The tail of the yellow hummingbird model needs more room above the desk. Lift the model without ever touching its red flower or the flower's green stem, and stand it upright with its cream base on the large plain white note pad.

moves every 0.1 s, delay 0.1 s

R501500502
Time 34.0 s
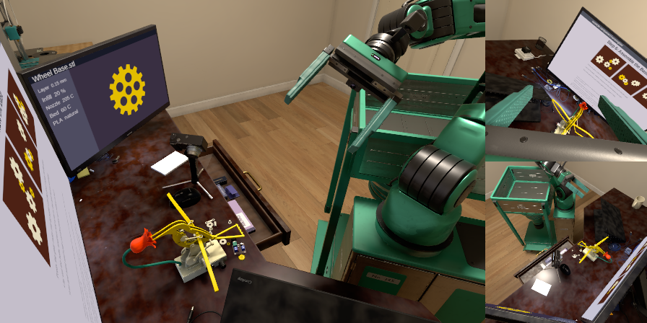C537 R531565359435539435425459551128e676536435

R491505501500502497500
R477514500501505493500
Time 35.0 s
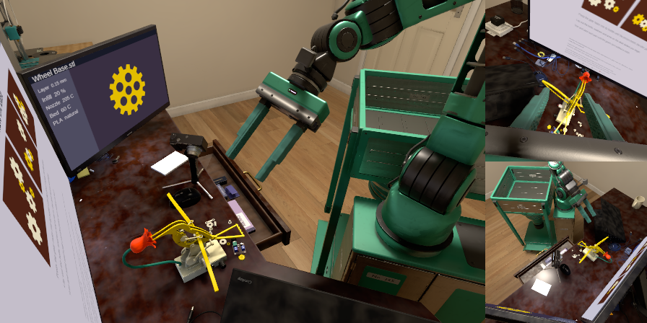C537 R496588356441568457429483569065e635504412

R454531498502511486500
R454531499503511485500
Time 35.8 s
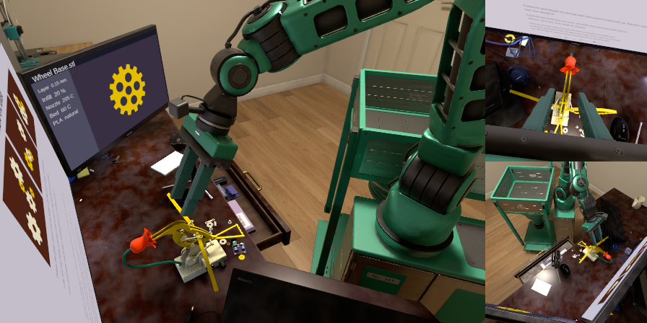C537 R465609354461589476447499585045e585500369

R499499501
hold
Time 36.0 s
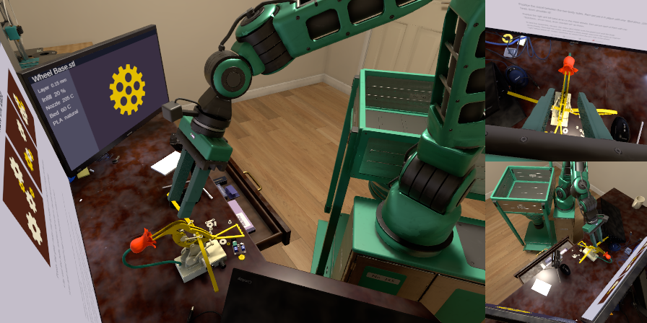C537 R465610354461589476448500585045e582500368

hold
hold
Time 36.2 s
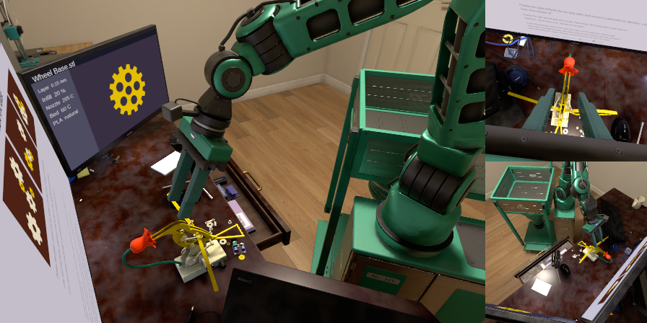C537 R464610354461589476448500585045e582500368

hold
R501498503
hold
R500498502
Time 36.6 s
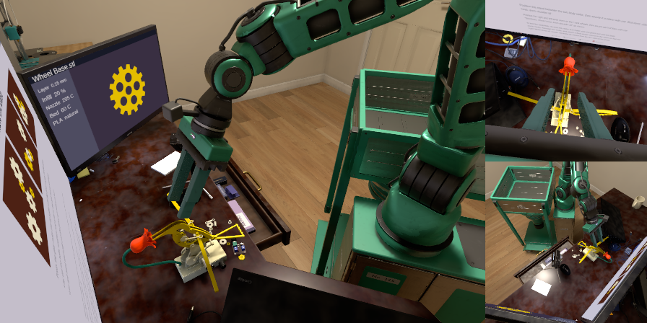C537 R465610354461589476448500585045e582500368

hold
hold
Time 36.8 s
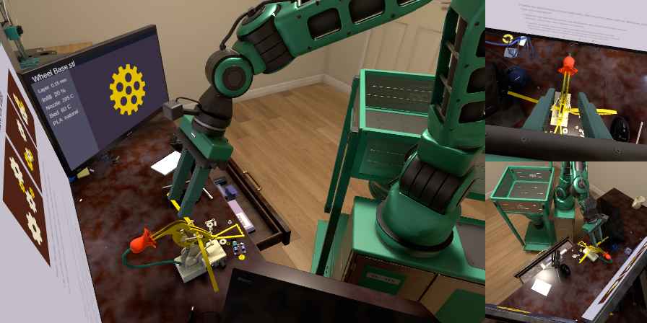C537 R465610354461589476448500585045e582500368

R499509500500500500497
R497519499
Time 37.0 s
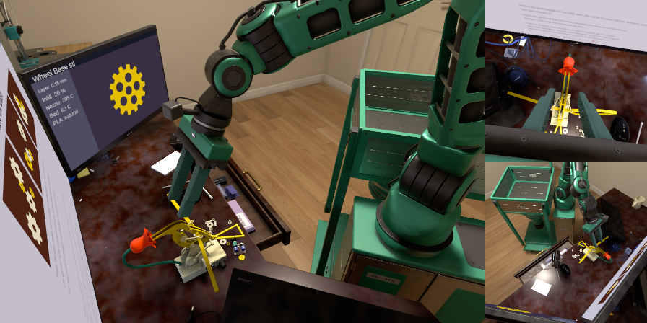C537 R464610354461589476448500585045e581501367

R496525498
R497523498500501500497
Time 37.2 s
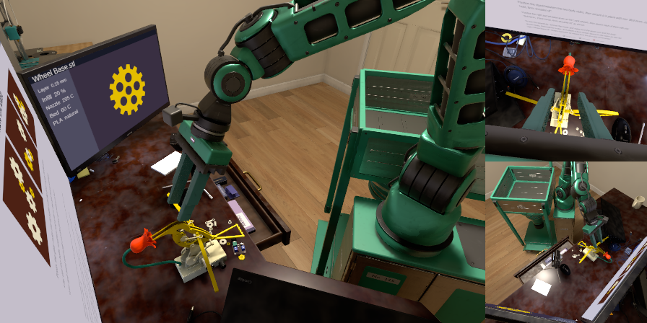C537 R464613354461589476448500585043e580501366

R498521499
R498517500500500500497
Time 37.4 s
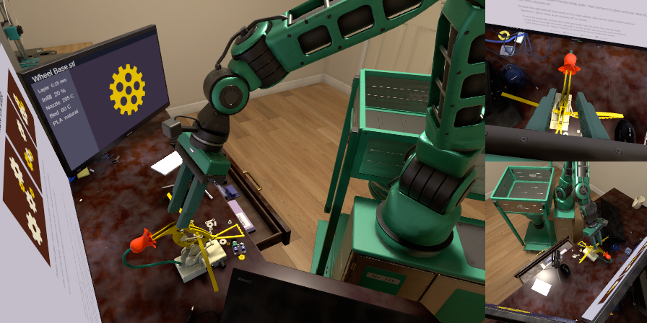C537 R463618353461589477448500585040e577502364

R498514501
R499510500499500500497
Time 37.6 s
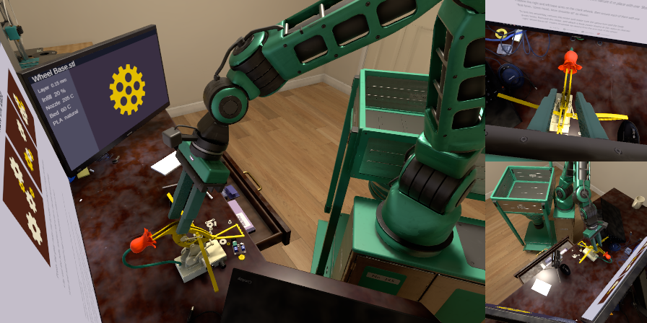C537 R463623353461589477448500585037e573504362

R500505500
R500501501500500500497
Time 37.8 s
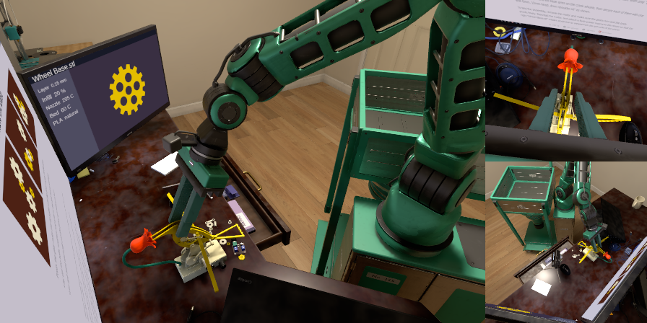C537 R462625352461589476448500585034e572504362

hold
R500499501500500500497
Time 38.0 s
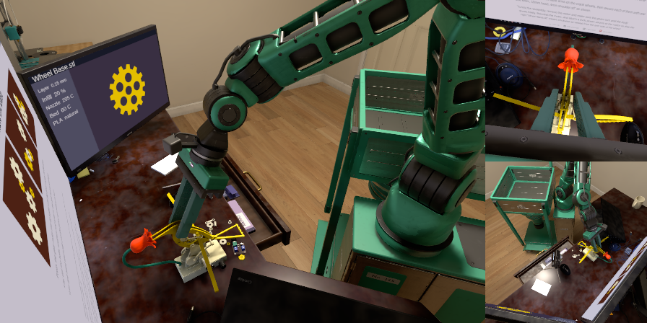C537 R462625352461589476448500585031e572504362

hold
R500499501500500500497
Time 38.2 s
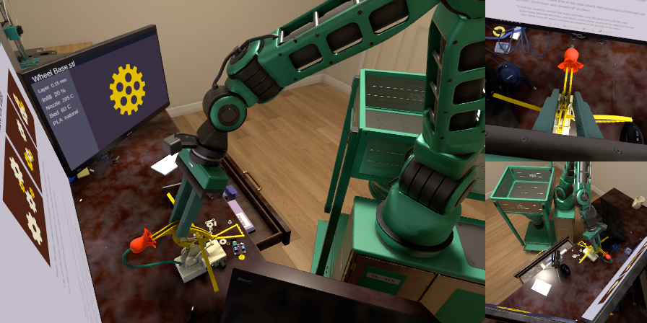C537 R462625352461589476448500585028e572504361

hold
R501500501500500500497
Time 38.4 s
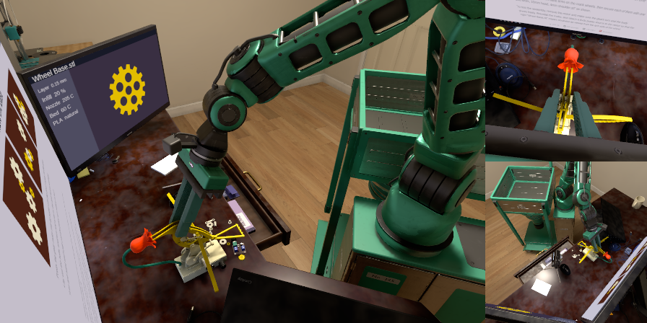C537 R462625352461589476448500585025e572504361

hold
R500499501500500500497
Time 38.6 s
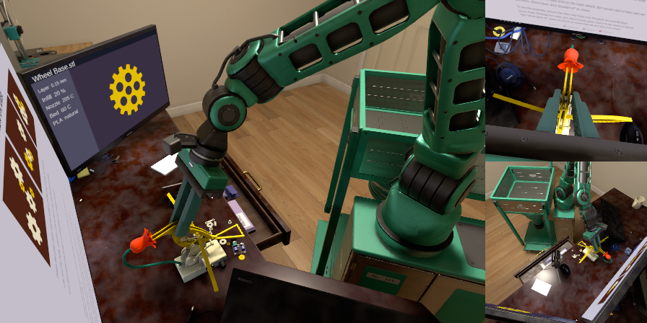C537 R462625352461589477448500585022e572504361

hold
R500499501500500500497
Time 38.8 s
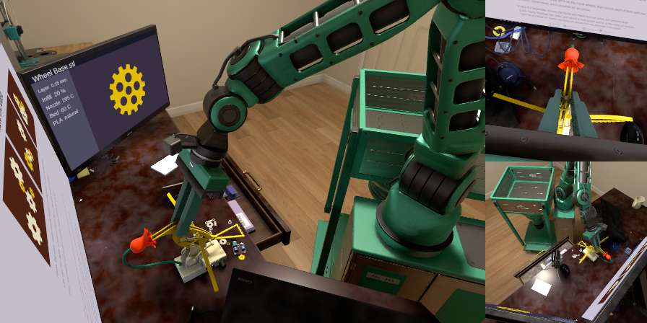C537 R462625352461589477448500585019e572504361

hold
R501500501500500500497
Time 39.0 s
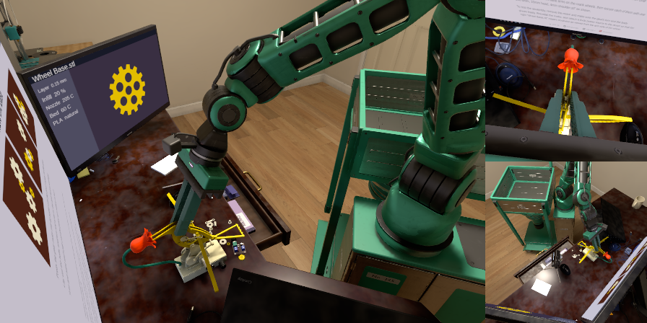C537 R462625352461589477448500585016e572504361

hold
R500499501499500500497
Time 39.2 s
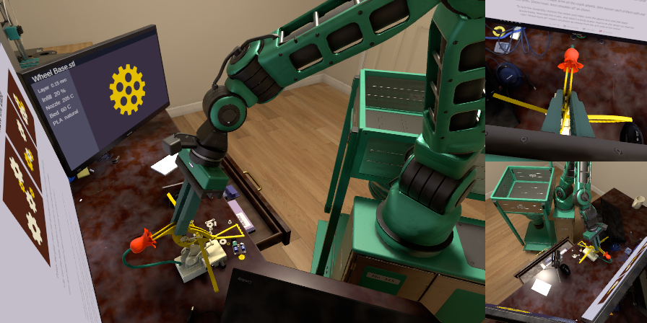C537 R462625352461589477448500585013e572504361

hold
R500499502500500500500
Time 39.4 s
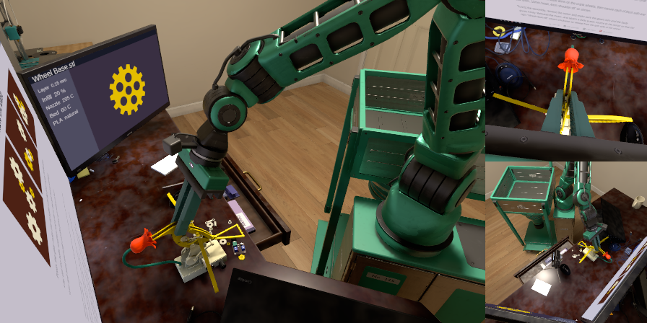C537 R462625352461589476448500585013e572504361

hold
hold
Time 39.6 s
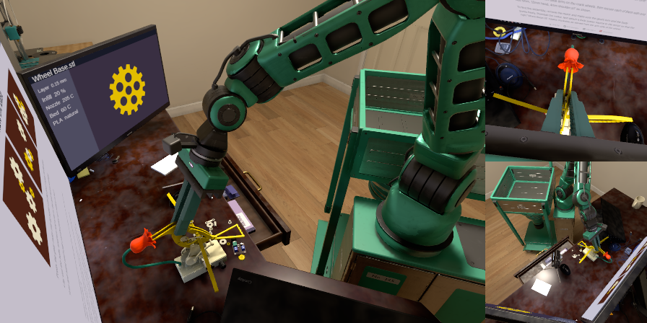C537 R462625352461589476448500585013e572504361

hold
R497491500
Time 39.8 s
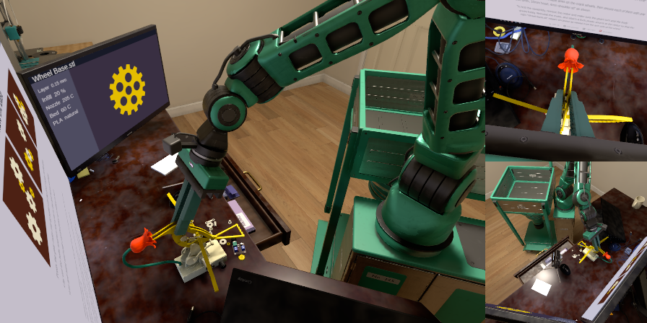C537 R462625352461589476448500585013e572504361

R493482498500499500500
R488472497500497500500
